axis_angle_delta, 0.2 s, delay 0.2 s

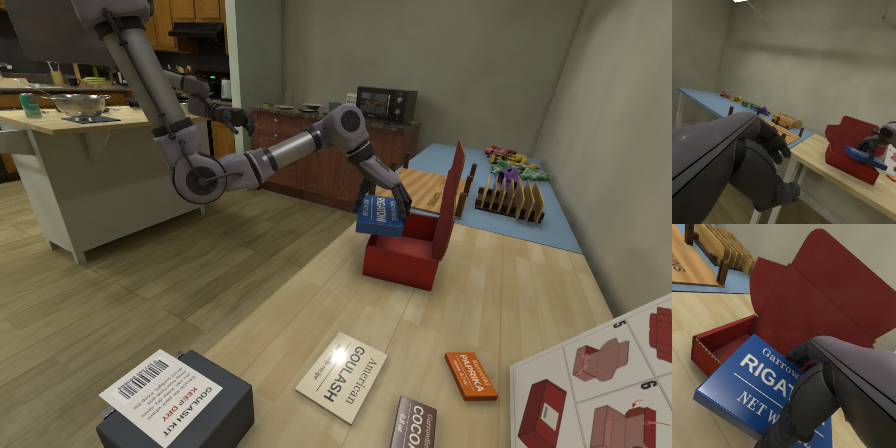R 519 -377 955, 0 0 -100, 78 -63 -1, 96, tips 15 -12 123, 26 106 124, 5 104 125, -16 104 123, -39 99 105. L 380 251 1046, 6 -86 -50, -96 9 -26, 33, tips 15 -23 124, 23 -71 125, 5 -71 125, -13 -71 122, -33 -72 109. Base. Camera 47 -885 1241, 51 74 -44, 84 -53 7

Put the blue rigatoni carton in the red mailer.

right position: 5.9 -1.9 0.5; rotation: -0.04 -0.03 -1.00 11.1; gripper: 8.6; thumb: 0.0 2.4 0.4; index: 0.1 -1.1 0.3; middle: -0.1 -1.1 0.1; ring: -0.1 -0.6 0.1; little: -0.1 0.0 0.0
left position: 0.0 0.0 0.0; rotation: 0.06 0.31 -0.95 0.1; gripper: 3.3; thumb: 0.0 0.0 0.0; index: 0.0 0.0 0.0; ring: 0.0 0.0 0.0; little: 0.0 0.0 0.0
base: 0.0 0.0 0.0
